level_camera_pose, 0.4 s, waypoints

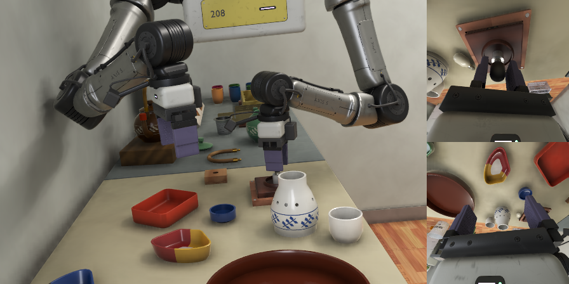R -83 215 823, 2 100 -1, -34 1 94, 94. L 111 349 1070, 0 100 0, 37 0 93, 36. Base. Camera 424, -3 26 97, 99 10 0
R479554456502600499466501594094 L528587518500600500537500593036 B500500500

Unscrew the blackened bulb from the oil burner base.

L528587518500600500594500534036
